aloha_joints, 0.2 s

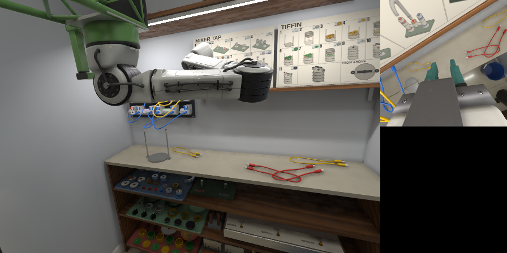R joints 81 85 -73 137 68 -93 73, 789 -189 393, 52 -14 -84, -35 -94 -6, 33. Torso joints 459. Base. Camera -93 -369 476, 90 34 -26, 34 -94 -7
[1.414, 1.485, -1.279, 2.386, 1.185, -1.621, 1.265, 0.35, 0.459, 0.000, 0.000, 0.000]

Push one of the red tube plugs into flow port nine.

[1.500, 1.433, -1.363, 2.335, 1.086, -1.590, 1.209, 0.35, 0.460, 0.000, 0.000, 0.000]
